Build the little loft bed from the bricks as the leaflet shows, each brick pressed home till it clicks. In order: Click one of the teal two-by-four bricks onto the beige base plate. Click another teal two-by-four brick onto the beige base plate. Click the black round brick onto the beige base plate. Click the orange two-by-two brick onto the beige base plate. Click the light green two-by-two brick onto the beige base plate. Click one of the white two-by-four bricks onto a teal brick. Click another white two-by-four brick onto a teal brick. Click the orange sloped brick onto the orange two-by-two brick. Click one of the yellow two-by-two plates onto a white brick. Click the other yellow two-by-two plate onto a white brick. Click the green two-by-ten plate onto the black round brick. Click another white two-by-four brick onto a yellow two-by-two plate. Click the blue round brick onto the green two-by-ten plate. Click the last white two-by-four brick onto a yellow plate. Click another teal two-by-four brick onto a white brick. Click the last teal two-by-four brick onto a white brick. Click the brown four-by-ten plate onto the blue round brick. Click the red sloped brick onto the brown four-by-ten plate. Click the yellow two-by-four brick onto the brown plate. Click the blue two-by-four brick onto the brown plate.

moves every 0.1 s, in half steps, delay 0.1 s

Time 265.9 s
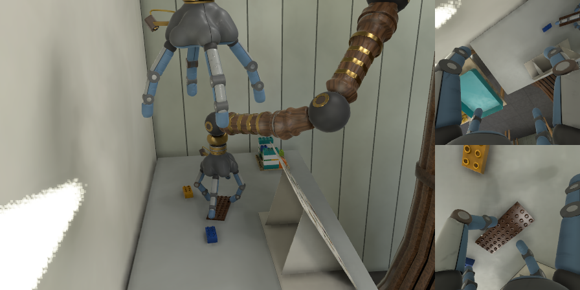C521 R496687585500600500598500479065t500458674i645500658m500542674r356500659e574588521 L493557443500600500471500596195t500610679i610500679m500390679r390500679e585501396

R503524501
R503516503
R501510502
hold
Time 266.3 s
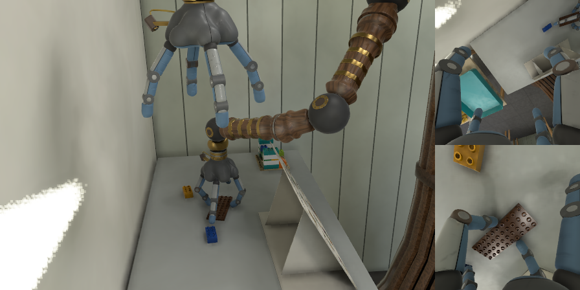C521 R496691585500600500598500479065t500458674i645500658m500543674r356500659e574590522 L493557443500600500471500596195t500610679i610500679m500390679r390500679e585501396

hold
hold
Rt500502497m500496496r498500498
R503506501t500504494m500494493
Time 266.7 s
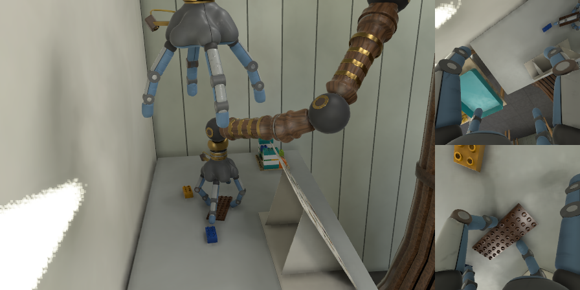C521 R496691585500600500598500479065t500458674i645500658m500543674r356500659e574590522 L493557443500600500471500596195t500610679i610500679m500390679r390500679e585501396

Rt500505493
Rt500505494m500495493
Rt500502501i500500499m500498500
Rt500501503i498500502m500496501r500500499
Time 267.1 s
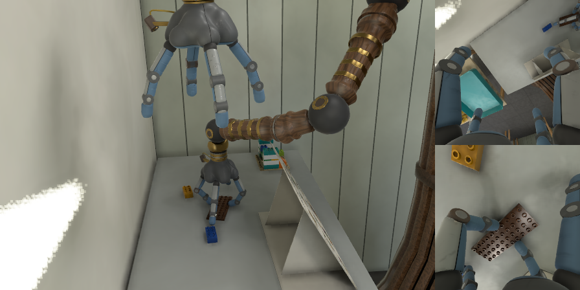C521 R496692585500600500598500479052t500464666i645500658m500536665r357500660e574590522 L493557443500600500471500596195t500610679i610500679m500390679r390500679e585501396

Rt500501502i495500504m500495500r504500503
R503496501t500504498i494500505m500493496r506500505
R501490502t500505497i493500506m500492495r505500504e498502505
R501484502t500506496i492500506m500492495r504500503
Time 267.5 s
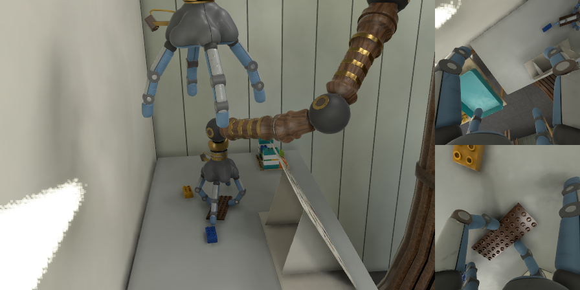C521 R496691585500600500598500479052t500463669i639500664m500535667r365500667e574590522 L493557443500600500471500596195t500610679i610500679m500390679r390500679e585501396

R503480501i493500505r504500503
R503478501i496500503r504500503
R501478502
R501484502
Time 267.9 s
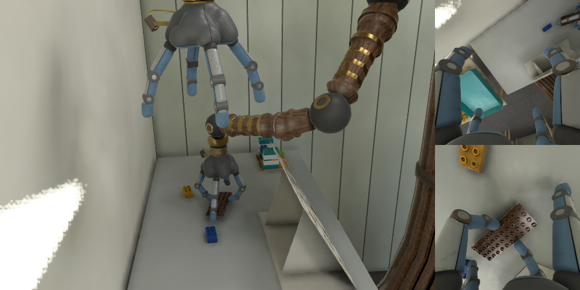C521 R496687585500600500598500479052t500464668i629500671m500535667r369500670e574589521 L493557443500600500471500596195t500610679i610500679m500390679r390500679e585501396

hold
hold
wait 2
R503492501t500507496i499500500m500491495r501500501
R503486501m500490495
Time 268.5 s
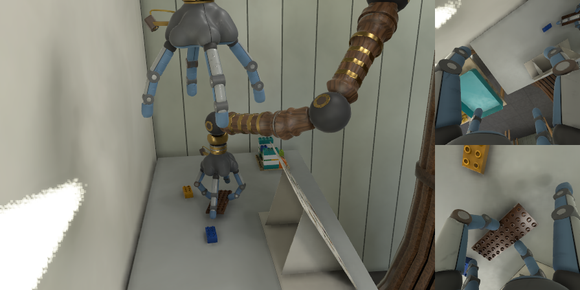C521 R496686585500600500598500479052t500464668i630500670m500535667r370500670e574589521 L493557443500600500471500596195t500610679i610500679m500390679r390500679e585501396

R503484503498502501500m500489494
R505480506498506501500i495500503
R514474516500516500500i493500504
R521468526500526500500
